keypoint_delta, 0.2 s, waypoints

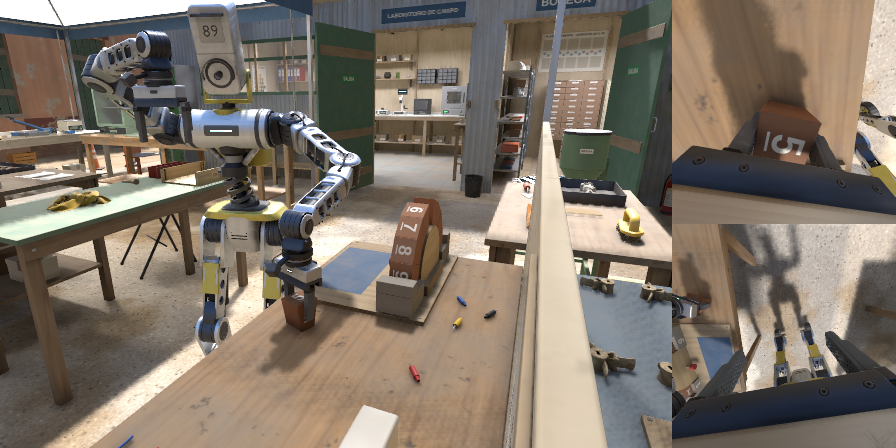R -417 98 1045, 0 100 0, -98 0 20, 110. L -90 480 878, 0 100 0, -69 0 72, 58. Base. Camera 507, 0 30 96, 100 1 0

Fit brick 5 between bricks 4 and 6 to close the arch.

R500500500 L500499500507500493493500507 B500500500
